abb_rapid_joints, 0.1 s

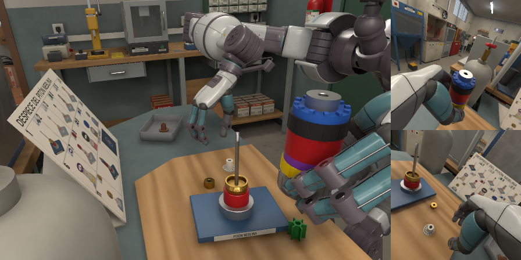R joints 139 47 -95 133 63 -83 84, 628 -74 89, -1 0 -100, 100 7 -1, 44, tips 21 26 153, 34 90 155, 9 90 154. L joints 79 73 -17 124 61 -70 95, 735 363 242, 46 -58 -67, -78 -62 0, 50, tips 22 -22 153, 33 -92 155, 9 -93 155. Torso joints 265. Camera 960 557 427, -37 -83 -41, -91 42 -4
T_ROB_R: MoveAbsJ [139.3,47.4,-94.6,133.3,62.8,-83.0,84.3], vmax, fine, tool0;
T_ROB_R: g_MoveTo 43.7;
T_ROB_R: Set_thumb [21.1,25.8,153.0];
T_ROB_R: Set_index [33.7,89.8,154.7];
T_ROB_R: Set_middle [8.6,90.0,154.2];
T_ROB_L: MoveAbsJ [78.5,73.3,-16.8,123.6,61.3,-70.4,95.3], vmax, fine, tool0;
T_ROB_L: g_MoveTo 49.6;
T_ROB_L: Set_thumb [21.7,-22.4,153.2];
T_ROB_L: Set_index [32.9,-91.9,154.7];
T_ROB_L: Set_middle [8.9,-92.8,154.7];
Set_torso [264.7];

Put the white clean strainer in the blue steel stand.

T_ROB_R: MoveAbsJ [138.5,41.6,-93.8,132.6,62.3,-85.4,88.8], vmax, fine, tool0;
T_ROB_R: Set_thumb [21.2,25.5,153.1];
T_ROB_R: Set_middle [8.6,90.1,154.2];
T_ROB_L: MoveAbsJ [78.3,73.4,-16.7,123.6,61.3,-70.2,95.4], vmax, fine, tool0;
T_ROB_L: g_MoveTo 34.9;
T_ROB_L: Set_thumb [25.6,-52.5,146.1];
T_ROB_L: Set_index [30.7,-74.8,151.5];
T_ROB_L: Set_middle [8.8,-79.8,151.4];
Set_torso [266.6];
